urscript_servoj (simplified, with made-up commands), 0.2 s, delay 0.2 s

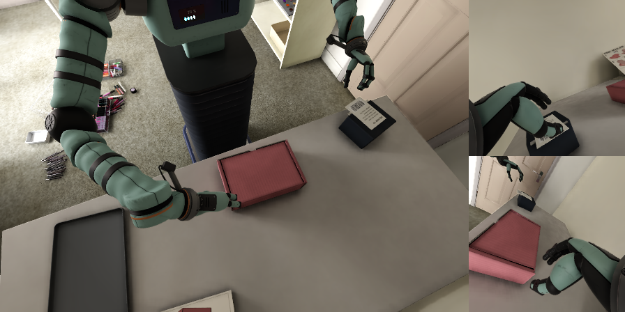R joints 52 42 -36 81 113 -80 -10, 537 -129 930, -12 17 -98, 41 91 11, 42, tips 13 12 104, 18 67 105, 4 67 105. L joints -41 60 13 120 10 13 65, 340 400 933, 59 -45 -67, -79 -13 -60, 39, tips 12 -13 105, 18 -65 105, 4 -65 105. Torso joints 270. Base. Camera 656 -141 1473, -38 15 -91, 36 93 0
right: servoj([0.9112, 0.7384, -0.6227, 1.4153, 1.9748, -1.3944, -0.1725])
right: rq_move(123)
right: set_thumb([0.013, 0.012, 0.104])
right: set_index([0.018, 0.067, 0.105])
right: set_middle([0.004, 0.067, 0.105])
left: servoj([-0.7221, 1.0505, 0.2329, 2.1027, 0.1731, 0.2352, 1.1332])
left: rq_move(130)
left: set_thumb([0.012, -0.013, 0.105])
left: set_index([0.018, -0.065, 0.105])
left: set_middle([0.004, -0.065, 0.105])
set_torso([0.270])
set_base([0.000, 0.000, 0.0000])

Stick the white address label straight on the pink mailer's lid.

right: servoj([0.9247, 0.7779, -0.6594, 1.5329, 1.9714, -1.4929, -0.2564])
right: rq_move(121)
left: servoj([-0.6514, 0.7672, 0.2630, 1.8646, -0.0078, 0.5557, 0.8611])
left: rq_move(131)
left: set_thumb([0.013, -0.013, 0.105])
left: set_index([0.018, -0.066, 0.105])
left: set_middle([0.004, -0.066, 0.105])
set_base([0.000, 0.000, -0.0001])
